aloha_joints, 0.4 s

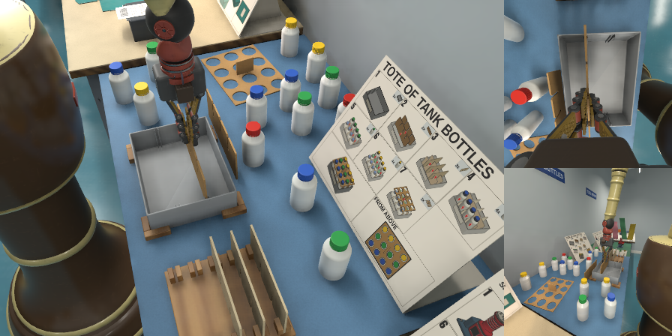R joints 24 23 42 105 2 10 64, 417 -173 128, 0 1 -100, -100 1 0, 3. Torso joints 375. Base. Camera 322 -855 777, 22 63 -75, 94 -34 0
[0.426, 0.400, 0.741, 1.828, 0.036, 0.171, 1.118, 0.02, 0.375, 0.000, 0.000, 0.000]

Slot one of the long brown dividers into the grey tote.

[0.427, 0.425, 0.750, 1.811, 0.041, 0.154, 1.111, 0.00, 0.375, 0.000, 0.000, 0.000]
